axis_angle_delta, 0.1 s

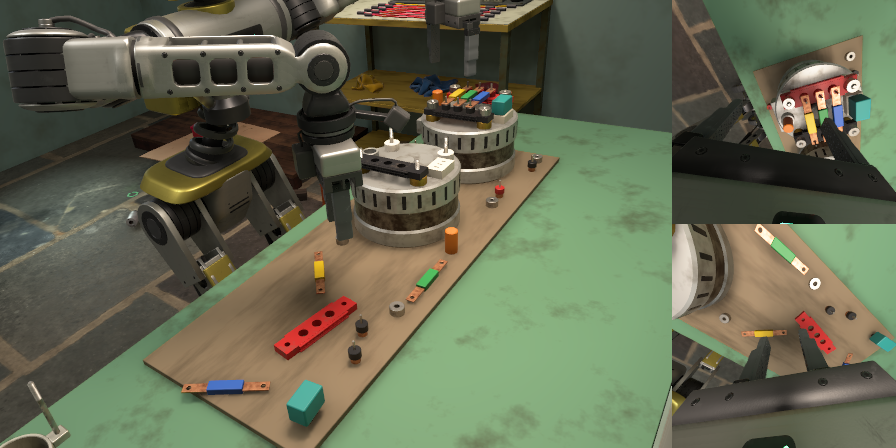R 480 -214 965, 0 0 -100, 79 -62 0, 41. L 390 270 1032, 0 0 -100, 87 -48 0, 110. Base. Camera 890 -689 1338, -56 64 -52, 79 61 -10

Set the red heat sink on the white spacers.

right position: 0.7 -4.6 -2.5; rotation: 0.00 0.00 1.00 16.5; gripper: 4.4
left position: 0.0 0.0 0.0
